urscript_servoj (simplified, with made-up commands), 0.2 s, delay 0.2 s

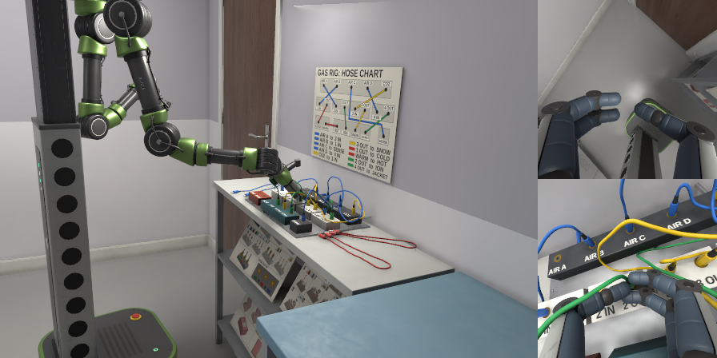R joints 31 8 77 62 -66 49, 622 -408 907, 68 -14 -72, -35 -93 -15, 0, tips 0 -5 127, 12 9 132, -12 -1 127. L joints 26 -14 140 27 -109 100, 357 343 1058, 11 33 -94, 48 -84 -24, 16, tips 0 17 130, 12 -16 131, -12 -16 130. Torso joints 744. Base. Camera -302 -1566 1334, 54 80 -24, 83 -55 3
right: servoj([0.5485, 0.1438, 1.3515, 1.0803, -1.1459, 0.8496])
right: rq_move(255)
right: set_thumb([0.000, -0.005, 0.127])
right: set_index([0.012, 0.009, 0.132])
right: set_middle([-0.012, -0.001, 0.127])
left: servoj([0.4492, -0.2473, 2.4504, 0.4736, -1.9089, 1.7493])
left: rq_move(223)
left: set_thumb([0.000, 0.017, 0.130])
left: set_index([0.012, -0.016, 0.131])
left: set_middle([-0.012, -0.016, 0.130])
set_torso([0.744])
set_base([0.000, 0.000, 0.0000])

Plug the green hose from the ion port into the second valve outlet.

right: servoj([0.5465, 0.1513, 1.3195, 1.0812, -1.1337, 0.8383])
right: set_thumb([0.000, 0.012, 0.116])
right: set_index([0.012, -0.009, 0.120])
right: set_middle([-0.012, -0.009, 0.122])
left: servoj([0.4431, -0.2442, 2.4502, 0.4709, -1.9102, 1.7549])
left: rq_move(222)
left: set_thumb([0.000, 0.018, 0.130])
left: set_middle([-0.012, -0.015, 0.131])
set_base([0.000, 0.000, -0.0003])
